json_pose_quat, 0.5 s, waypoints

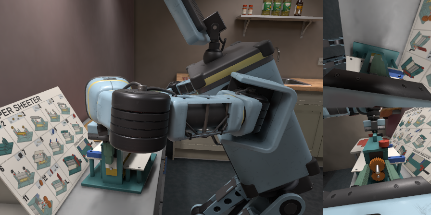R 422 -44 114, 12 98 -14, 99 -11 13, 45. L 449 206 113, -1 0 -100, 99 -10 -1, 0. Base. Camera 256 834 471, 5 -96 -27, -100 -6 3
{"right": {"position": [0.422, -0.044, 0.114], "rotation": [0.400, -0.531, -0.536, -0.521], "gripper": 0.045}, "left": {"position": [0.449, 0.206, 0.113], "rotation": [0.003, -0.742, -0.670, 0.004], "gripper": 0.000}, "base": [0.000, 0.000, 0.000]}

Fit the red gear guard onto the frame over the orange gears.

{"right": {"position": [0.426, -0.100, 0.117], "rotation": [0.390, -0.558, -0.525, -0.511], "gripper": 0.070}, "left": {"position": [0.451, 0.216, 0.158], "rotation": [0.003, -0.743, -0.669, 0.005]}}
